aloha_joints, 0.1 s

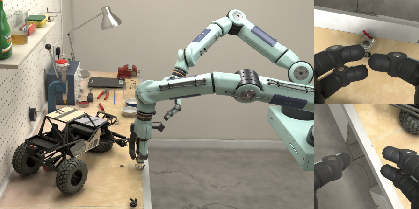R joints 21 48 42 96 131 -31 -99, 734 -51 137, 43 45 -79, 86 -48 19, 45, tips 0 -35 177, 15 32 178, -15 33 178. L joints 0 71 5 34 -50 83 -92, 835 214 47, 11 -1 -99, -23 97 -4, 2, tips 0 14 159, 15 -11 161, -15 -9 160. Torso joints 574. Camera 874 1725 860, -7 -93 -36, -100 5 4
[-0.005, 1.240, 0.089, 0.601, -0.871, 1.452, -1.609, 0.01, 0.000, 0.014, 0.159, 0.015, -0.011, 0.161, -0.015, -0.009, 0.160, 0.364, 0.831, 0.738, 1.684, 2.280, -0.550, -1.731, 0.29, 0.000, -0.035, 0.177, 0.015, 0.032, 0.178, -0.015, 0.033, 0.178, 0.574]

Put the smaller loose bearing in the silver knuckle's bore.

[-0.006, 1.244, 0.090, 0.599, -0.869, 1.449, -1.605, 0.00, 0.000, 0.012, 0.158, 0.015, -0.009, 0.159, -0.015, -0.009, 0.160, 0.364, 0.832, 0.738, 1.684, 2.280, -0.550, -1.731, 0.30, 0.000, -0.035, 0.177, 0.015, 0.033, 0.178, -0.015, 0.033, 0.178, 0.574]
